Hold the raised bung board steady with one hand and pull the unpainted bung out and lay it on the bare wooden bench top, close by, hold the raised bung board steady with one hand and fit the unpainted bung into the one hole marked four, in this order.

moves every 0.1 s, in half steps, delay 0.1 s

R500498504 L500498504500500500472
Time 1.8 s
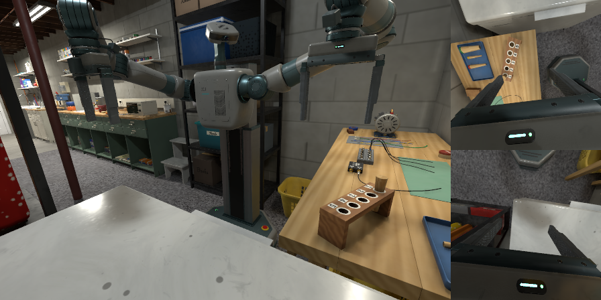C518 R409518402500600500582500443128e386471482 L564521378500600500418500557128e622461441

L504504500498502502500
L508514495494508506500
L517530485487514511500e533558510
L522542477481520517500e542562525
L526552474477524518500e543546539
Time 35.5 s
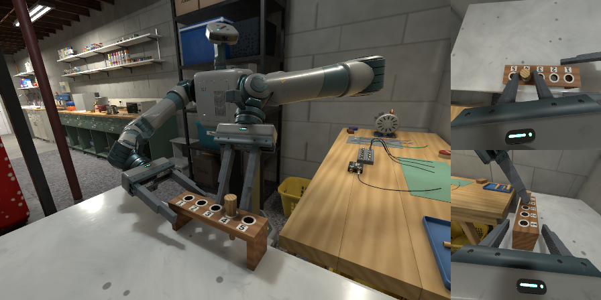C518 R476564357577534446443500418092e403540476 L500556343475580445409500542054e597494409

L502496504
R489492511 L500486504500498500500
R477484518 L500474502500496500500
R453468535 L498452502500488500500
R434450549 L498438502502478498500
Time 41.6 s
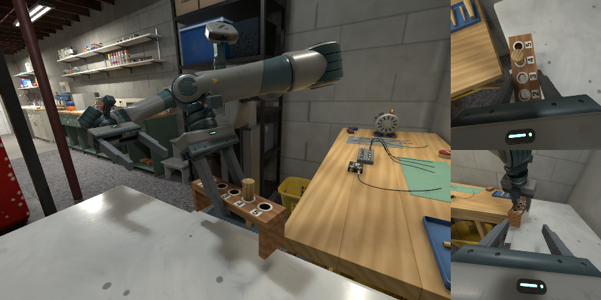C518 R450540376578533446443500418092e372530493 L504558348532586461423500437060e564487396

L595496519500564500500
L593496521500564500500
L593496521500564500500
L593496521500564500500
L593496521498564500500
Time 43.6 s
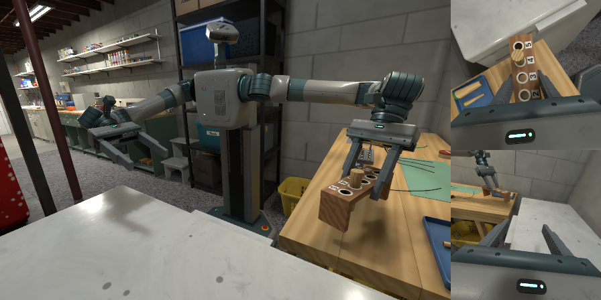C518 R450540376578533446443500418092e372530493 L575562362458587473445499583060e639512458

L504554504498502498500
L502540504
L502526504
L500516504
hold
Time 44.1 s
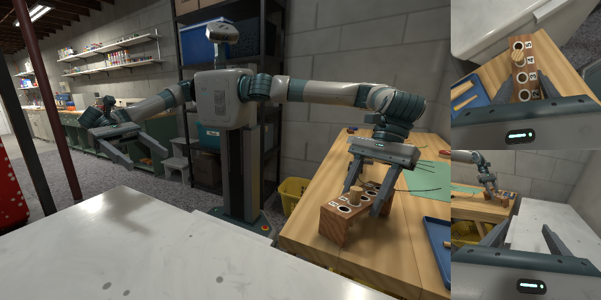C518 R450540376578533446443500418092e372530493 L577574363457587475449500586060e639513459

hold
hold
hold
L500502502500500500540
hold
hold
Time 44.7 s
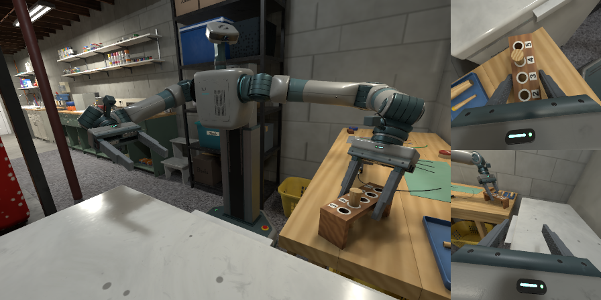C518 R450540376578533446443500418092e372530493 L577575363457587475449500586071e639513459

hold
L500488502
L500476502
L500452502
L500424504
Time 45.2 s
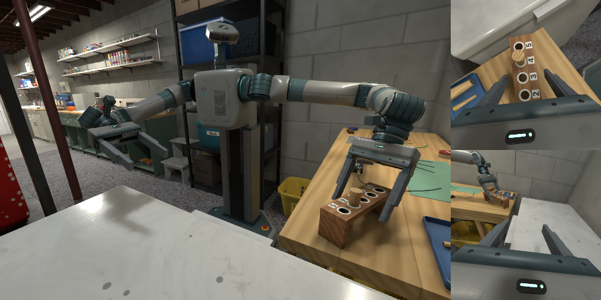C518 R450540376578533446443500418092e372530493 L577573363457587475449500586100e639513458

L505398508
L513378511e498498496
L521370516e498500496
L529366520e497498492
L528382522e497492490
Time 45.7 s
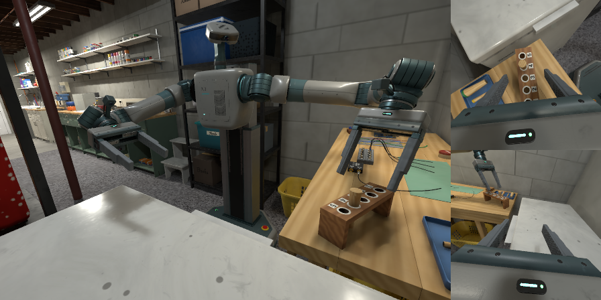C518 R450539376578533446443500418092e372530493 L579552364457587474449500586100e640512459

L525404520e497492490
L517436513
L509464509
hold
hold
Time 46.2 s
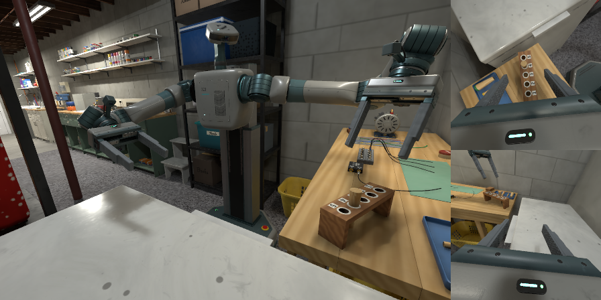C518 R450540376578533446443500418092e372530493 L583537367457587475449500586100e639511458

hold
hold
hold
hold
hold
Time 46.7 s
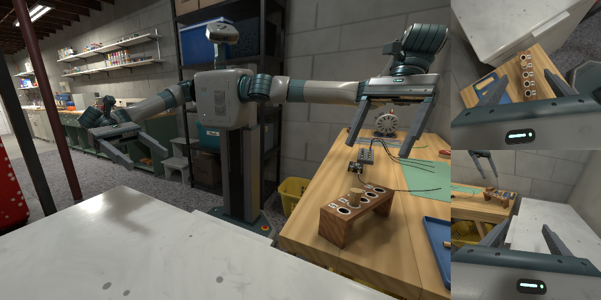C518 R450540376578533446443500418092e372530493 L583537367457587475449500586100e639511458

hold
hold
hold
hold
hold
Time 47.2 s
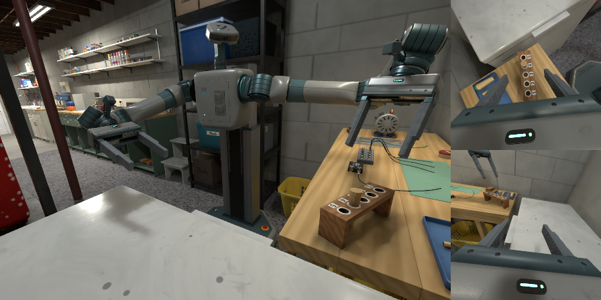C518 R450540376578533446443500418092e372530493 L583537367457587475449500586100e639511458

done
